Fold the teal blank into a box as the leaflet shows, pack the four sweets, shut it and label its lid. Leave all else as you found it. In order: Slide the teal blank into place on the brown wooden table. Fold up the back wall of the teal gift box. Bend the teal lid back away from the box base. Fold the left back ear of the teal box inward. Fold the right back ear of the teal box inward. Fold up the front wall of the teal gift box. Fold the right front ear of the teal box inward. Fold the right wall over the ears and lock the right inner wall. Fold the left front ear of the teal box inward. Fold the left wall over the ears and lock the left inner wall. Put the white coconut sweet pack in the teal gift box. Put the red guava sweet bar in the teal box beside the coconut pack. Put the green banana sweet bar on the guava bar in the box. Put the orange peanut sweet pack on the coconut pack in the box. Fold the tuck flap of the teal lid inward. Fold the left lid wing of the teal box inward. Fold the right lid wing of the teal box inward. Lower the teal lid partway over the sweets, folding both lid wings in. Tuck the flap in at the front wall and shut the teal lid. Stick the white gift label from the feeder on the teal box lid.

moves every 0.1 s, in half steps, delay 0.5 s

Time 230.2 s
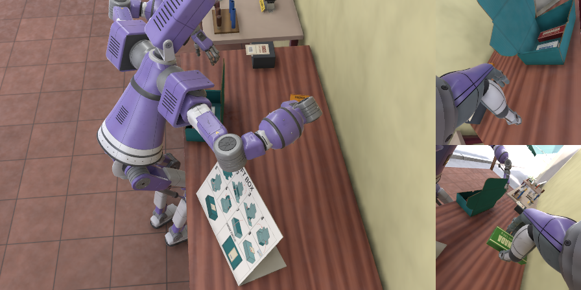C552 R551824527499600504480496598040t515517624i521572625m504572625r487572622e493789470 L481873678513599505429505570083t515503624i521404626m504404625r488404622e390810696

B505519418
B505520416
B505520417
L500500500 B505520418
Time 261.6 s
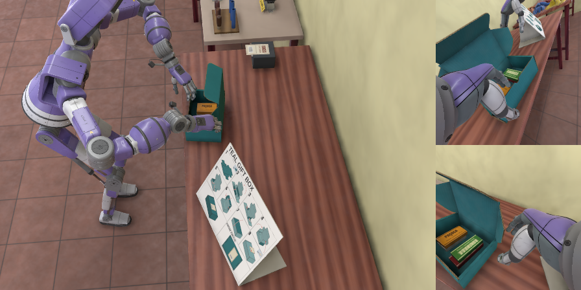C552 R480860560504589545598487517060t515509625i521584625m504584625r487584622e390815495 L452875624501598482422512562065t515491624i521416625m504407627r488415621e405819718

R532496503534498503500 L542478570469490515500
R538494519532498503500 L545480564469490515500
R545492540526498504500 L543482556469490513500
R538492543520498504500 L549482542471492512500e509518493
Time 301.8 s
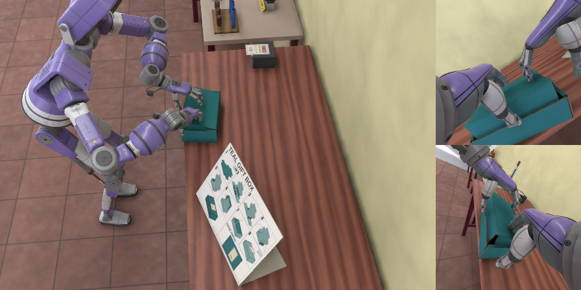C552 R459875575502599515553486584080t515499624i520594626m504594625r487595622e388837502 L459871602535593487407536506086t514505623i521404626m504404625r487403621e421835686

R498518500498500500500i500501500 L503490506
R500516500m501499501
R502512500
hold
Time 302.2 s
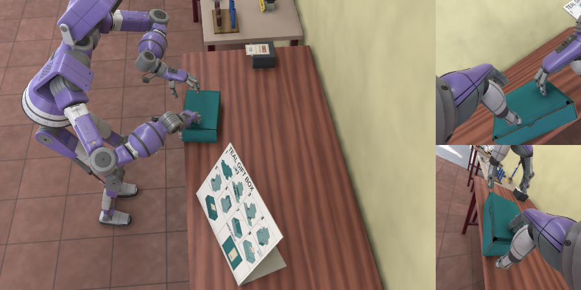C552 R458879575504599515553486584080t515499624i521593625m503595625r487595622e387838502 L457857608532594490406533507084t514503624i521404626m504404625r487403621e423828690

R498496498
R497456494
R497428494
R498448496
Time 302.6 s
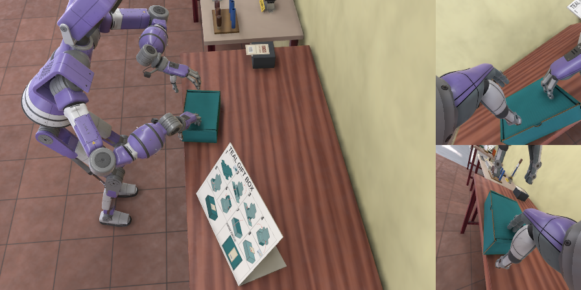C552 R458881575505599514553485584080t515499624i521594625m504595625r487595622e386839502 L458854610530595491405531507084t514503624i521404626m504404625r487403621e424825692

hold
Rm500501500
hold
hold
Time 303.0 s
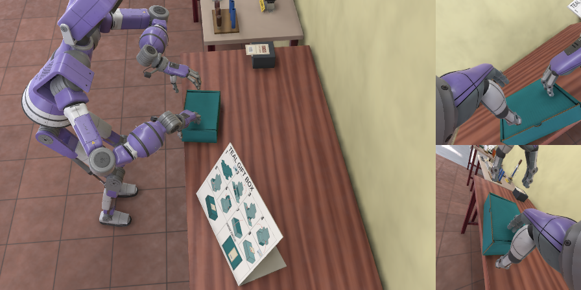C552 R457876574505599514553486584080t515499624i521594625m504594626r487595622e386837501 L458854610530595491405531507084t514503624i521404626m504404625r487403621e424825692

R517502483500492496500t500501500i500497500m500499499r500499500
R535500467501482492500t500507500i500492500m500493500r500494500
R544490454505478490500t500512500i500487500m500488500r500489500
R544480450509478493500t500511500i500487500m500488500r500489500
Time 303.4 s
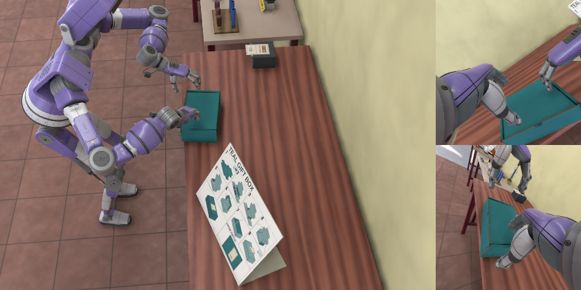C552 R457872574504599513553486584080t515499624i521594625m504594626r487595622e387835500 L458854610530595491405531507084t514503624i521404626m504404625r487403621e424825692

R544476460506488495500t500511500i500488500m500488500r500489500
R536480477504496498500t500510500i500488500m500488500r500488500
R521490490t500510500i500488500m500488500r500488500
Rt500509500i500495500m500493500r500489500
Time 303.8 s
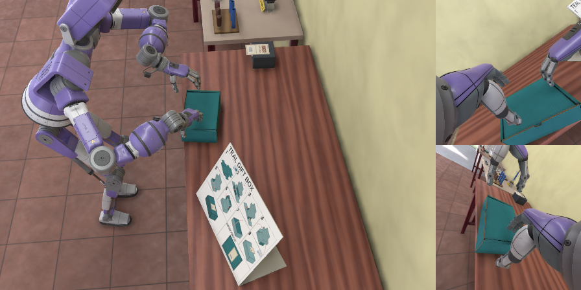C552 R463871568507599515543483589067t515506625i521586625m504588626r487589622e389834501 L458854610530595491405531507084t514503624i521404626m504404625r487403621e424825692

Rt500509500i500496500m500494500r500494500
R500500500t500503499i500497499m500498499r500496500
Rt501513496i499490497m500494498
Rt500501500i500499500m500499500 B501500501
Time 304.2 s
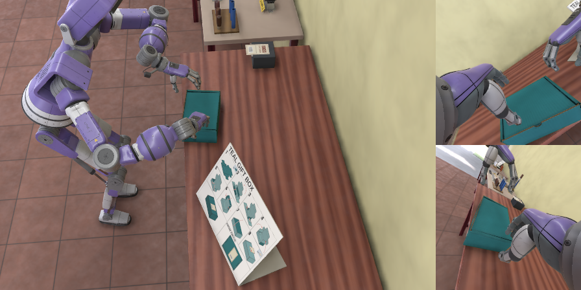C552 R470867562508598520537479590038t515518625i521570625m504572626r487574622e393834503 L458854610530595491405531507084t514503624i521404626m504404625r487403621e424825692

Rt501510498i500497500m500497500 B510501508
Rt499495502i500505502m500501501 B525503519
Rt499497501 B539505530
B547507536
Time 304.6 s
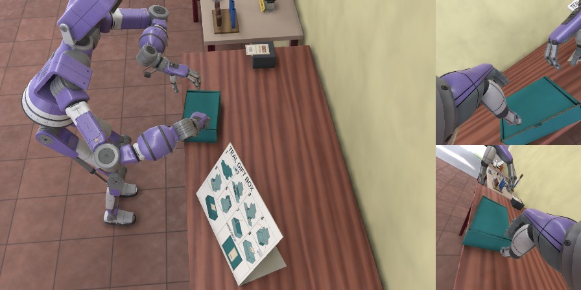C552 R471867562508598520538479590023t515527623i521564624m504567625r487567622e393834503 L458854610530595491405531507084t514503624i521404626m504404625r487403621e424825692

B544507534
Rt500499500 L498500500 B533505526
B515502512
hold
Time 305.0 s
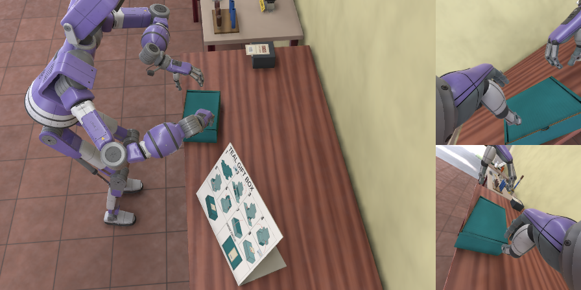C552 R481867569507598520533479592021t515529624i521565625m504565625r487567622e407834506 L466854617531595492405531502084t514503624i521404626m504404625r487403621e429825697

hold
hold
hold
hold
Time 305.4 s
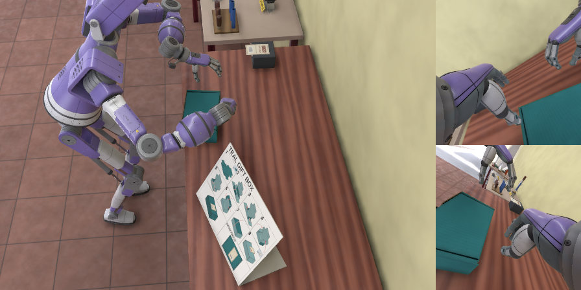C552 R500867583505598520526479594024t515527624i521566626m504566625r487567622e430834514 L482855629531595495405530495084t514503624i521404626m504404625r487403621e436825705

hold
hold
L499506516499488488500t501494500i500504500m500505500r500506500
L497514534498478476500t501488500i500510500m500510500r500511500
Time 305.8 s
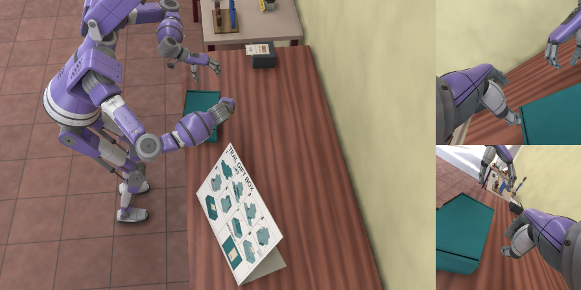C552 R498867582506598520526479594024t515527624i521566626m504566625r487567622e428834513 L480854628531595495405531495084t514503624i521404626m504404625r487403621e436825705

L494518542499476470500t500487500i500511500m500512500r500513500
L496518542501476468500t500488500i500511500m500512500r500513500
L502520544503478466500t500488500i500511500m500512500r500512500e481524508
L510524547503482464500t500489500i500511500m500512500r500512500e479518514
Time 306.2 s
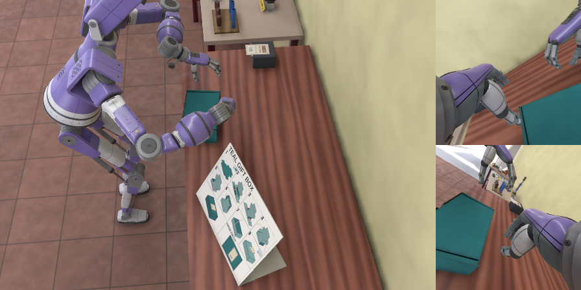C552 R498867582505598520526479594024t515527624i521566626m504566625r487567622e428834513 L480855629534594496406534492082t515502624i521405626m504405625r487404621e435826705

L518524552505490462500t500490500i500512500m500512500r500512500
L523524554505498462500t500491500i500511500m500505500r500505500
L537524563505508464500t500496500i500506500m500505500r500504500
L548522572503516468500t500497500i500504500e453476558
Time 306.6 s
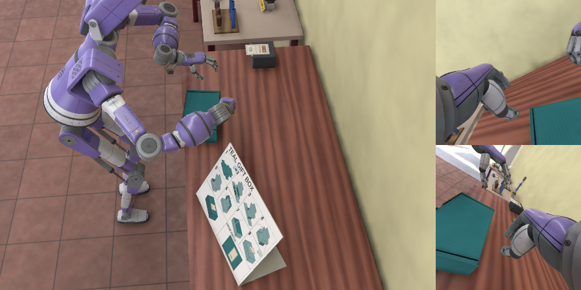C552 R498867582505598521526479594024t515527624i521566626m504566625r487567622e428834513 L480858638555583503419554477051t515486624i521419626m504420626r487421621e431832707

L559516581502524478500t500499500i500503500m500502500e452456564
L565506588501526488500t501491498i500506498m500503499e453446562
L563496590502524500500t500499500i500501500m500501500e455444552
L560490591503518510500t500500501i500498500e458444545
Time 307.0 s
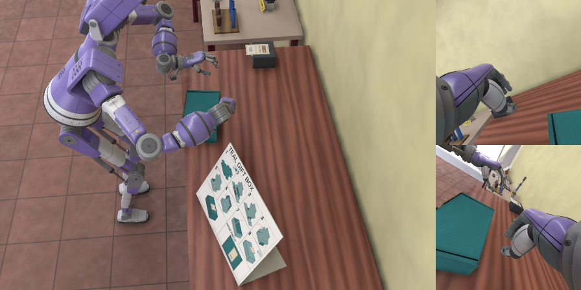C552 R498867582505598521526479594024t515527624i521566626m504566625r487567622e428834513 L487863650575566507437574478029t515475624i521432626m504431626r487431621e423833714

L558482593505512516500t499502501e463446537
L552478593504506520500e472450528
L550476597508502523500e476452522
L548476596510498527500e485454515
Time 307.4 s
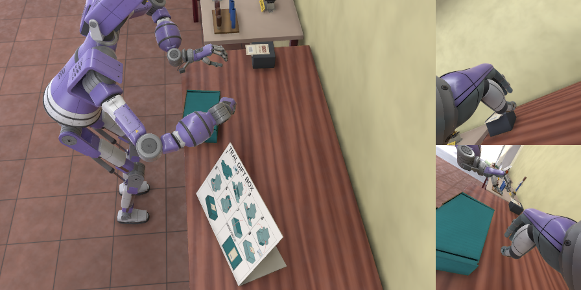C552 R498867582505598521526479594024t515527624i521566626m504566625r487567622e428834513 L500864667582558494442581489020t516470623i521437625m504434625r487433621e414823727

L542474594512494527500e497452508
L537474585514492527500
L523480556
L508490519503498506500
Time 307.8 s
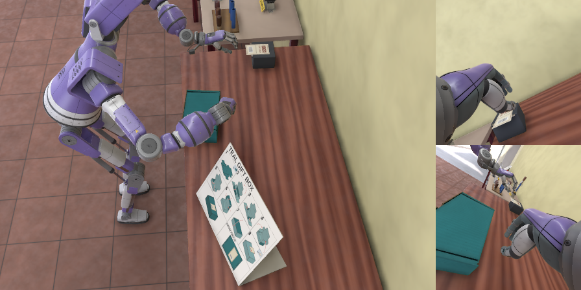C552 R498867582505598521526479594024t515527624i521566626m504566625r487567622e429834514 L511861688572569492431572496023t515472625i521434625m504434626r487433621e407813733

hold
hold
L500502500
hold
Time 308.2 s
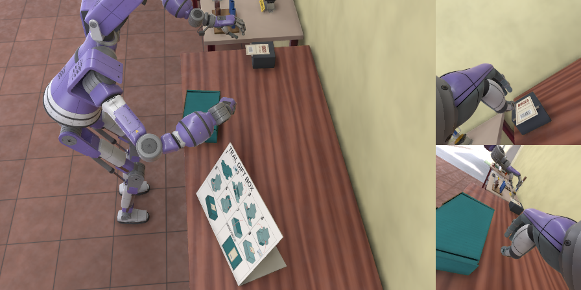C552 R498867582505598520526479594024t515527624i521566626m504566625r487567622e429834513 L518856705560580501420560498023t515472624i521434625m504434626r487433621e407804734

L500514500501500492500
L496538496500498480500
L492560495501498470500
L493566493501500466500e507568485
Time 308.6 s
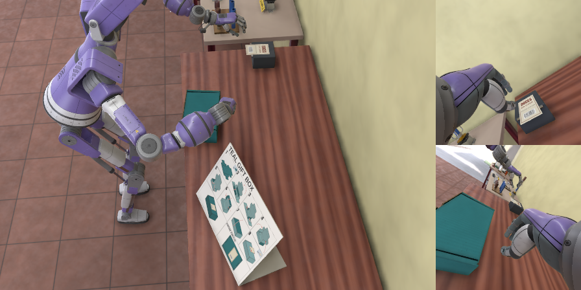C552 R498867582505598520526479594024t515527624i521566626m504566625r487567622e429834513 L518857705559581501419559498023t515472624i521434625m504434626r487433621e407804734

L495564494501500466500
L495566494501500466500
L495568494501500470500
L498564496500500474500
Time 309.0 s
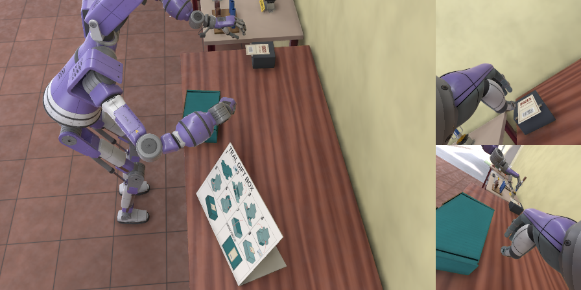C552 R498867582505598520526479594024t515527624i521566626m504566625r487567622e429834513 L518863705568573502427568498023t515472624i521434625m504434626r487433621e407812733

L512548497500500480500
L530528499501500490500
L538510501
L538502501e530504476
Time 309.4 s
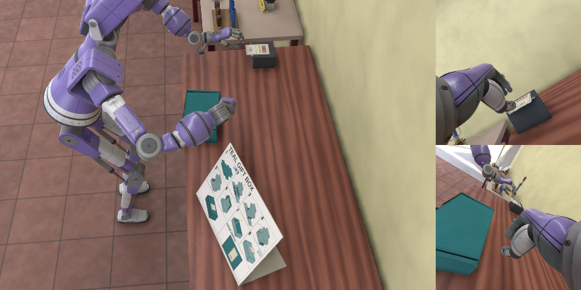C552 R498867582505598520526479594024t515527624i521566626m504566625r487567622e428834513 L517876704583555503445583498023t515472624i521434625m504434626r487433621e410826728

L528500500500498500500
hold
hold
hold
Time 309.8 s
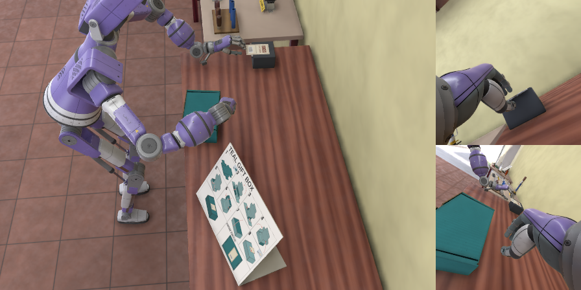C552 R498867582505598520526479594024t515527624i521566626m504566625r487567622e429834514 L522883703588547502453588499023t515472624i521434625m504434626r487433621e416834720

L500500502
Lt500494500i500505500m500506500r500505500
L502502500
L502504500i500505500m500506500r500505500
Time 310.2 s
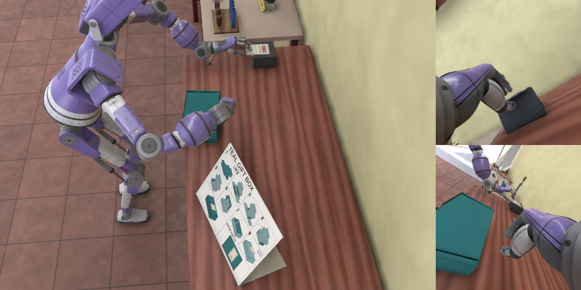C552 R498867582505598520526479594024t515527624i521566626m504566625r487567622e429834514 L526883703588547503453588498023t515472624i521434625m504434626r487433621e419834718

L502504500t500495500i500505500m500506500r500505500
L502504500t500496500i500505500m500506500r500505500
Lt500495500i500505500m500506500r500505500
Lt500495500i500506500m500501499r500505500
Lt500495500i500506500r500505500
